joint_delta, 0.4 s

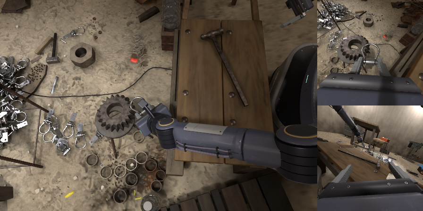R joints 33 45 -2 134 91 70 -34, 381 -117 447, 53 84 -7, 79 -47 39, 110. L joints 48 54 25 66 7 31 106, 647 447 368, 63 -29 -72, -41 -91 1, 44. Torso joints 28. Camera 428 640 1142, 22 -29 -93, -87 -48 -6

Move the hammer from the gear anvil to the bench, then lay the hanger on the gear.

L436600454343501508543491
